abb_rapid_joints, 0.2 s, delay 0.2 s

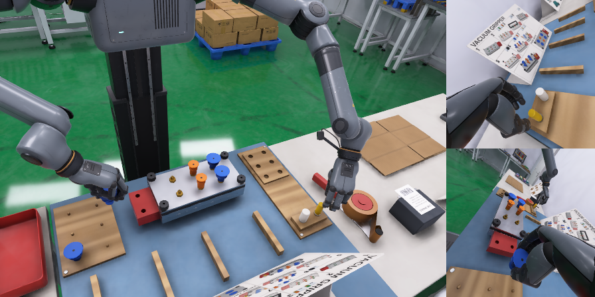R joints 27 88 -71 130 75 -22 -25, 372 -214 153, -1 0 -100, 35 94 0, 29, tips 16 23 123, 25 68 124, 6 68 125, -13 41 58. L joints 47 64 -73 69 118 -29 -50, 607 376 108, 0 0 -100, -76 65 1, 30, tips 17 -24 124, 26 -70 125, 6 -70 124, -13 -40 67. Torso joints 858. Base. Camera 937 -230 821, -62 39 -68, 46 88 9
T_ROB_R: MoveAbsJ [27.1,87.8,-71.1,130.3,74.9,-21.9,-25.1], vmax, fine, tool0;
T_ROB_R: g_MoveTo 28.8;
T_ROB_R: Set_thumb [16.5,23.1,123.1];
T_ROB_R: Set_index [25.5,68.3,124.3];
T_ROB_R: Set_middle [5.6,68.4,124.5];
T_ROB_R: Set_ring [-13.4,41.1,57.6];
T_ROB_L: MoveAbsJ [46.6,63.7,-73.4,69.1,117.9,-29.5,-49.6], vmax, fine, tool0;
T_ROB_L: g_MoveTo 29.7;
T_ROB_L: Set_thumb [17.0,-23.9,123.6];
T_ROB_L: Set_index [25.6,-70.4,125.0];
T_ROB_L: Set_middle [5.6,-69.8,124.4];
T_ROB_L: Set_ring [-13.1,-40.2,66.5];
Set_torso [858.1];
Set_base [0.0,0.0,0.0];

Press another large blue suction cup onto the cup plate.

T_ROB_R: MoveAbsJ [25.4,66.2,-68.5,128.3,45.7,-36.2,1.4], vmax, fine, tool0;
T_ROB_R: g_MoveTo 13.4;
T_ROB_R: Set_thumb [22.6,67.2,103.1];
T_ROB_R: Set_index [23.5,46.3,116.3];
T_ROB_R: Set_middle [5.6,44.4,113.5];
T_ROB_R: Set_ring [-13.4,43.5,56.1];
T_ROB_L: MoveAbsJ [46.6,63.6,-73.3,68.8,118.0,-29.6,-49.8], vmax, fine, tool0;
T_ROB_L: Set_thumb [17.1,-23.8,123.1];
T_ROB_L: Set_index [25.5,-70.3,125.0];
T_ROB_L: Set_middle [5.6,-70.0,124.4];
T_ROB_L: Set_ring [-13.1,-40.2,66.6];
Set_base [0.1,0.0,0.0];
